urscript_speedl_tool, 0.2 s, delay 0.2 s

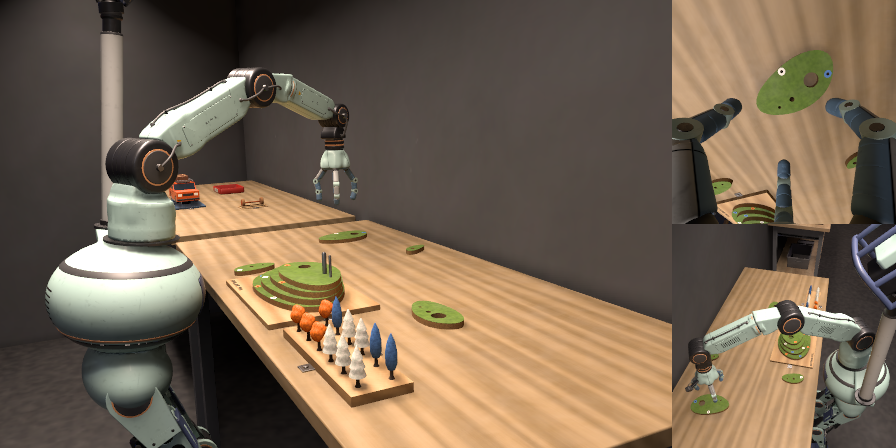R -9 271 1855, 0 100 0, 88 0 -48, 104, tips 0 -61 146, 52 30 147, -52 30 147. Base. Camera 397, -1 19 98, 100 4 0

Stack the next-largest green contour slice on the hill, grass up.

speedl(in_tool([0.016, -0.012, 0.102, 0.00, 0.00, 0.00]), a=5)
rq_move(67)
set_thumb([0.000, 0.000, 0.000])
set_index([0.000, 0.000, 0.000])
set_middle([0.000, 0.000, 0.000])
set_base([0.000, 0.000, 0.00])
